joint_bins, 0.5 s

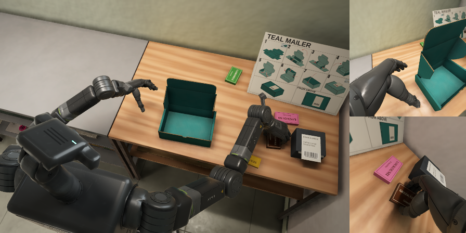R joints 43 32 -8 54 -6 -83 70, 545 -569 797, 0 0 -100, 14 -99 0, 57, tips 16 13 124, 21 84 125, 4 85 125, -13 85 122, -27 82 110. L joints 47 23 -45 107 42 -71 59, 499 -11 942, -7 -53 -84, -99 14 0, 96, tips 15 12 123, 21 -106 124, 4 -106 125, -13 -107 121, -28 -104 102. Torso joints 296. Base. Camera -88 -335 1969, 45 16 -88, 28 -96 -4

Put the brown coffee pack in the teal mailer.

135 137 126 164 136 88 118 111 128 128 128 128 128 128 128 128 128 128 128 128 128 128 128 128 128 128 128 128 128 128 255 128 128 128 128 128 128 128 128 128 128 128 128 128 128 128 128 128 128 128
